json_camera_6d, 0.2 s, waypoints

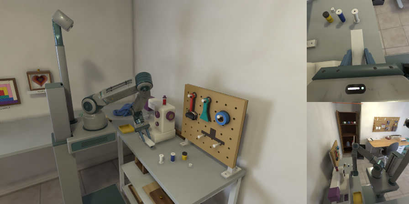R -48 267 1248, 39 88 -27, -86 26 -43, 39. Base. Camera 722, 1 -95 -31
{"arm": {"position": [-0.048, 0.267, 1.248], "rotation": [0.311, -0.402, -0.861, -0.865, 0.256, -0.432], "gripper": 0.039}, "base": [0.000, 0.000, 0.000]}

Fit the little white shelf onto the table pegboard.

{"arm": {"position": [0.002, 0.249, 1.211], "rotation": [0.213, -0.414, -0.885, -0.845, 0.376, -0.380], "gripper": 0.029}, "base": [0.000, 0.000, -0.001]}
